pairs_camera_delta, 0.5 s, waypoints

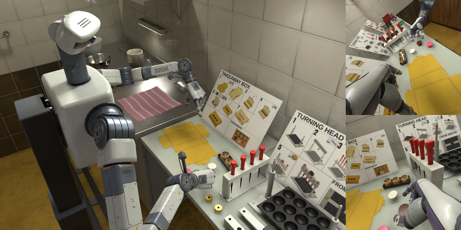R 129 244 1236, 2 8 100, 100 -6 -2, 34, tips 14 13 125, 15 80 125, 7 44 74, -10 40 66, -21 39 60. L 105 -27 1462, -1 84 54, -54 -46 71, 72, tips 15 12 123, 16 -105 124, 6 -44 74, -10 -40 66, -22 -39 60. Base. Camera 953, -6 -83 -55

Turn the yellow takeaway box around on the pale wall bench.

R: position x=+0 y=+0 z=+0 grip=-1 thumb thumb_x=+0 thumb_y=-1 thumb_z=+0 index index_x=+0 index_y=+0 index_z=+0 middle middle_x=+0 middle_y=+0 middle_z=-1 ring ring_x=+0 ring_y=+0 ring_z=+0 little little_x=+0 little_y=+0 little_z=+0 | L: position x=-3 y=+26 z=+21 rotation rx=+1.1 ry=+10.6 rz=+2.3 grip=-1 thumb thumb_x=+0 thumb_y=+0 thumb_z=+0 index index_x=+0 index_y=+0 index_z=+0 middle middle_x=+0 middle_y=+0 middle_z=+1 ring ring_x=+0 ring_y=+0 ring_z=+0 little little_x=+0 little_y=+0 little_z=+0 | base forward=+0 left=+0 turn_left=+0.0
